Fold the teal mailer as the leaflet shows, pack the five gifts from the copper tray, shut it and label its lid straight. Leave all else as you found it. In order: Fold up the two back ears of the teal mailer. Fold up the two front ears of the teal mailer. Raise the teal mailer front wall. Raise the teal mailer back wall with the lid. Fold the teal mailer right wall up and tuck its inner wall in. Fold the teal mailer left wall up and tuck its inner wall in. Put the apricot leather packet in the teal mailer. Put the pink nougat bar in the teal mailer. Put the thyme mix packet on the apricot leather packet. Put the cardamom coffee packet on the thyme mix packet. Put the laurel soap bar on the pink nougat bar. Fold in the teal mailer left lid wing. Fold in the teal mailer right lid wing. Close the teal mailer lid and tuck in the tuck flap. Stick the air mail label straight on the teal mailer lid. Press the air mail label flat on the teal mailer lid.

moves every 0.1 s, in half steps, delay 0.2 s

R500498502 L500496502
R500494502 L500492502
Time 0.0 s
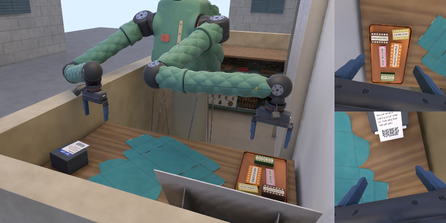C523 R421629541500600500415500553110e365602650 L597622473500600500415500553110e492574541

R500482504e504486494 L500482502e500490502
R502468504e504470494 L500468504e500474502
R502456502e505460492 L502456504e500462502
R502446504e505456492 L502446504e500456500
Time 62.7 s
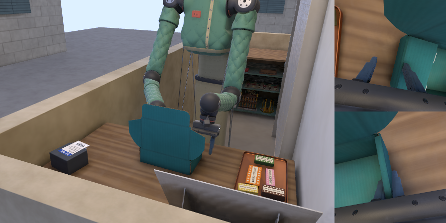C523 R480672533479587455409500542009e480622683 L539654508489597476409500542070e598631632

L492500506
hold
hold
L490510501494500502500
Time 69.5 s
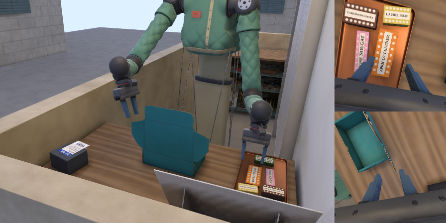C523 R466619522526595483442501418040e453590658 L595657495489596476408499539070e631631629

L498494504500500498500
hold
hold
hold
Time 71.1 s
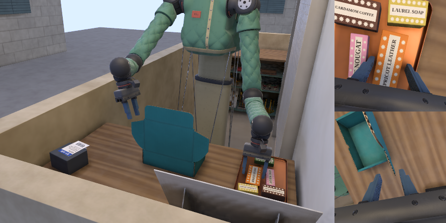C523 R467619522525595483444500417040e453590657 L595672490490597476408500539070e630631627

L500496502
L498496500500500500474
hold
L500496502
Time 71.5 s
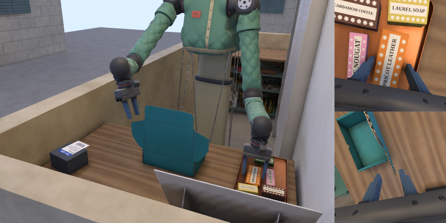C523 R467619522525595483444500417040e453590657 L595672490490597476408500539070e630630627

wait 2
L500494504
L500486504
L498456502
L498424502
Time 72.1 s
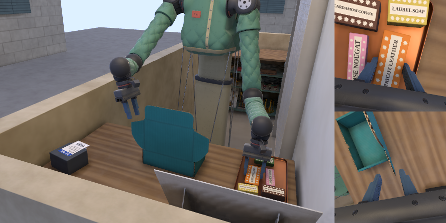C523 R467619522525595483444500417040e453590657 L595672490490597476408500539055e630631627

L500406502
L500412502
L498446502
L498478502
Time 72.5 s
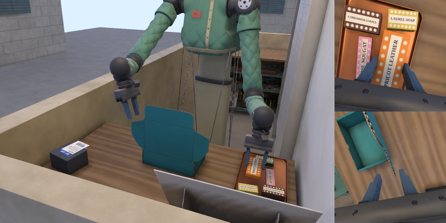C523 R467619522525595483444500417040e453590657 L595657490490596476408500539055e631629624

hold
L500494502
hold
hold
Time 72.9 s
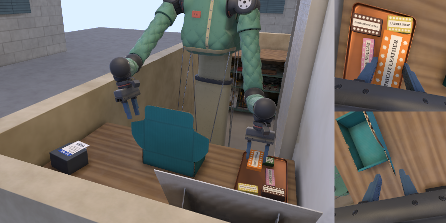C523 R467619522525595483444500417040e453590657 L595652490490597476408500539055e631629623

L500494504
L498492506
hold
hold
L500496502
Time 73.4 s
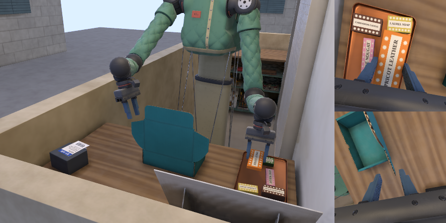C523 R467619522525595483444500417040e453590657 L595652491490597476408500539055e631629624

hold
L488494507
L467494514
L439494522e456502499
L414494530500502500500
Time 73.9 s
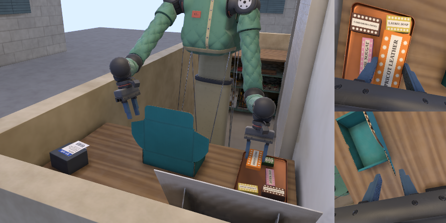C523 R467619522525595483444500417040e453590657 L592652492490597476408500539055e629629624

L398494535
L396494537500502500500
L396492537500504500500
L398494537
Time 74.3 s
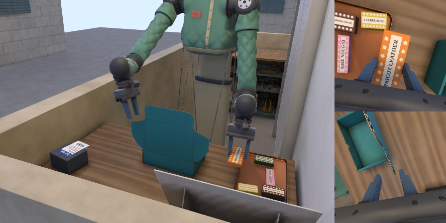C523 R467619522526595483444500417040e453590657 L571652498490597476409500540055e618631627

L398494537500502502500
L398494539
L396494541500502500500
L397494545
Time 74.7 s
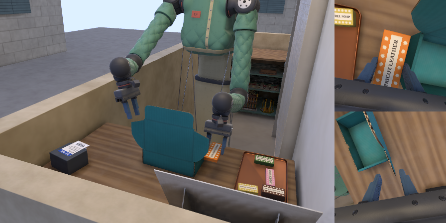C523 R467619522525595483444500417040e453590657 L549651506489597477409499542055e607631630

L405496544
L410498542e439492510
L432506532
L459522519
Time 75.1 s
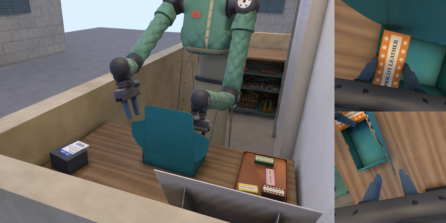C523 R467619522525595483444500417040e453590657 L528651514489597477409500542055e595631634

L481540509
L494552502
L500558500
L502560500
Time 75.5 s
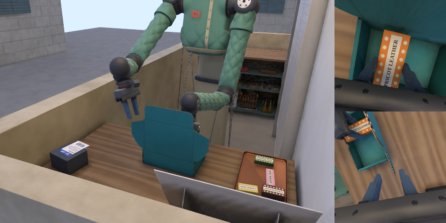C523 R467619522525595483444500417040e453590657 L521660516489597477409500542055e592631636

L500550502
L500534502
L498514498
L495502492
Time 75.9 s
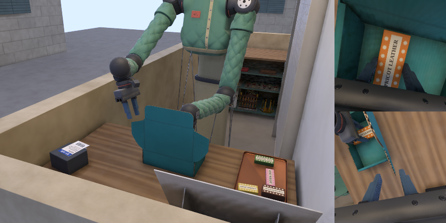C523 R467619522525595483444500417040e453590657 L521671516489597477409500542055e593632637

L495498490498500500514
L498498496498500500512
hold
hold
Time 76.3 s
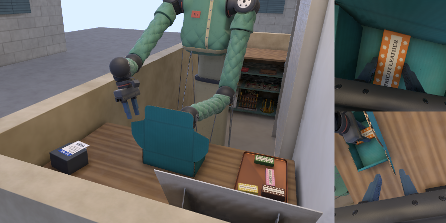C523 R467619522525595483444500417040e453590657 L521672514489597476409500542061e593631636

L500488502
L500472502
L502448506
L507422516
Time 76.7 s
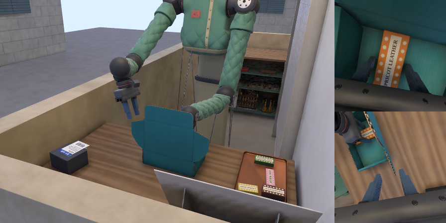C523 R467619522525595483444500417040e453590657 L521670514489596476409500542067e593631636

L517406521
L529406520
L549426509
L573464489
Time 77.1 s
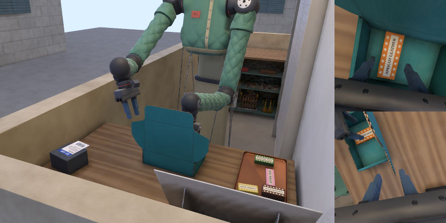C523 R467619522526595483444500417040e453590657 L524652518489596476409500542067e594632636

L593492476502498500485
L598506470502496500500
L596508470500496500500
L596508472500496500500
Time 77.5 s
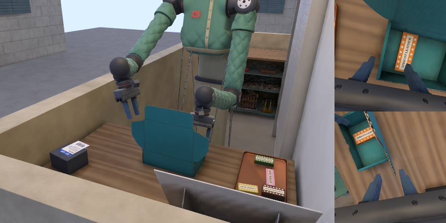C523 R467619522526595483444500417040e453590657 L542648513489597476409500541066e603633635

L596508472500496500500
L592506472500496500500
L596508472500496498500e537496482
L596508472500496498500
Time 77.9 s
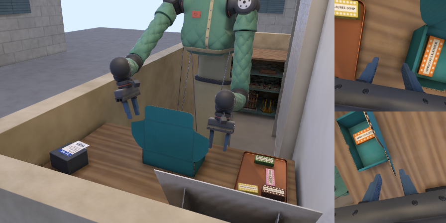C523 R467619522525595483444500417040e453590657 L563651507489597476408499539052e615633633

L596508472498496500500
L592508472498494500500
L596508472
L594508472500496500500
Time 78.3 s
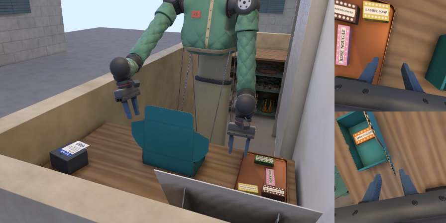C523 R467619522525595483444500417040e453590657 L584654500491596475406500535052e625633631

L590508472500496500500
L583506475500496500500
L569502480
L557502486500498498500
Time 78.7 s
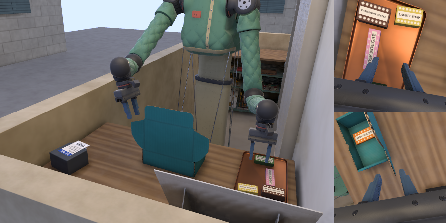C523 R467619522525595483444500417040e453590657 L604656493491597476406499533052e634631628

L538500492
L516498497498498500500
hold
hold
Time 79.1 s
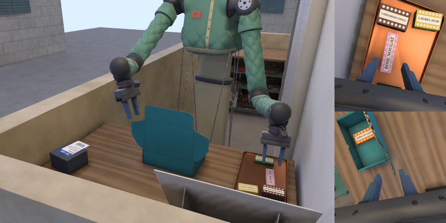C523 R467619522525595483444500417040e453590657 L613657491491597475405500532052e639630627

L495526492
L493554482
L491560483
L493546486
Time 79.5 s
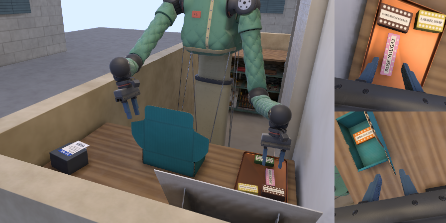C523 R467619522525595483444500417040e453590657 L612663488492596475405500531052e638630626

L496530494
L498516500e481496487
L500506504e483496487
Le489494485
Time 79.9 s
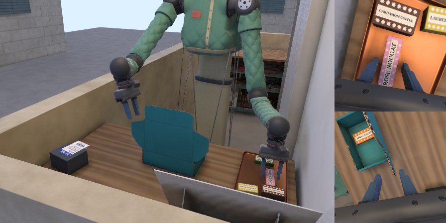C523 R467619522525595483444500417040e453590657 L611672486492597475405500531052e636629625

L500496502500498500500
L498496502500498500470
hold
hold
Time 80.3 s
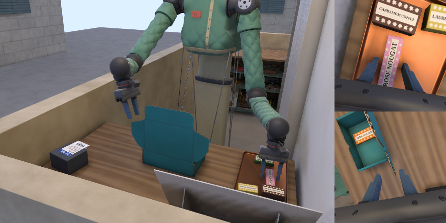C523 R467619522525595483444500417040e453590657 L611672486492597475405500531052e635629625

hold
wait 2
L500494502
L500490502
L500470502
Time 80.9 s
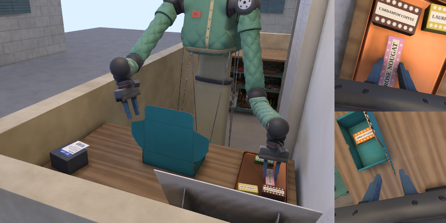C523 R467619522525595483444500417040e453590657 L611672486492597475405500531033e635629625

L500440502
L500416504
L498406504
L498426502
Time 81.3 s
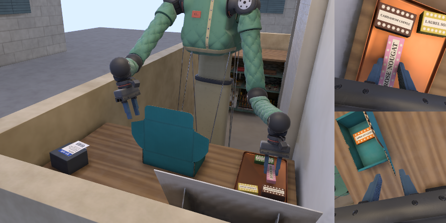C523 R467619522525595483444500417040e453590657 L611661486492596475405500531033e636629624

L500462502
hold
hold
L500496502
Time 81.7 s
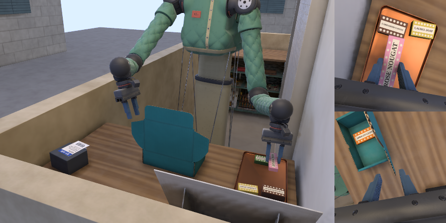C523 R467619522525595483444500417040e453590657 L611652486492597475405500531033e636628622

hold
L496494504
L477494512500502500500
L451496517
L425496525500504500500
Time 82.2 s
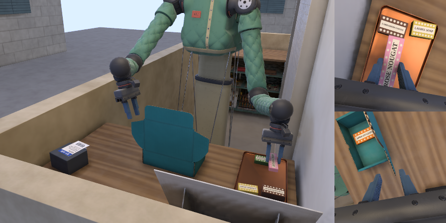C523 R467619522525595483444500417040e453590657 L611652486492597475405500531033e636628623

L410494530500506500500
L404494532500506500500
L400494532500504500500
L400494534500504500500
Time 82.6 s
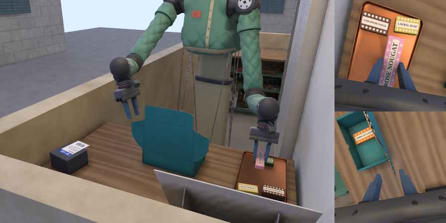C523 R467619522525595483444500417040e453590657 L594652491491597476406500534033e628630625

L402494532500506500500e440502502
L402494532500506500500
L400494534500506502500
L400494534
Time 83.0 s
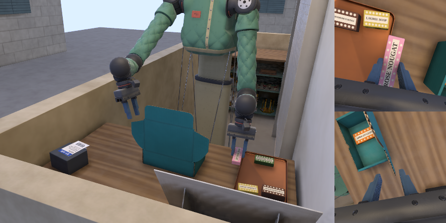C523 R467619522525595483444500417040e453590657 L572651498490597476407500538033e616631628

L402496532500504500500
L400496534500506500500
L404494536498506500500
L406494538
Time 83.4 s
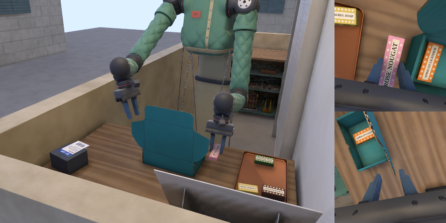C523 R467619522525595483444500417040e453590657 L550651505489597477409500541033e606631630

L404496540
L404496542
L404496542
L404496542
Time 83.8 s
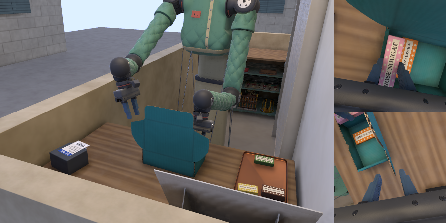C523 R467619522525595483444500417040e453590657 L530651513489596476409500542033e595631633

L406496540
L412498538
L428504533
L451516521
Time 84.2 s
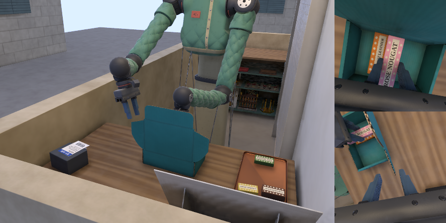C523 R467619522525595483444500417040e453590657 L509651521489596476410500543033e583629636

L479530509
L494546502
L500558500
L502560500
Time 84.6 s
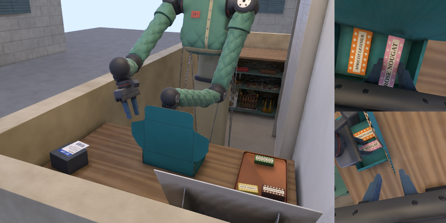C523 R466619522526595483444500417040e453590657 L499657525489596476409500543033e580629638

L502558500
L500542500
L500522502
L502508502
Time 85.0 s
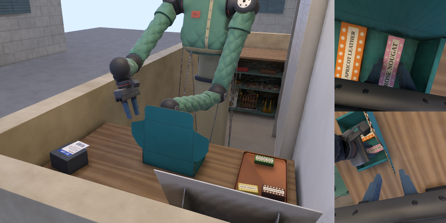C523 R466619522526595483444500417040e453590657 L499670524489596476409500543033e581629639

L502500502500500500514
L502496502500500500512
hold
hold
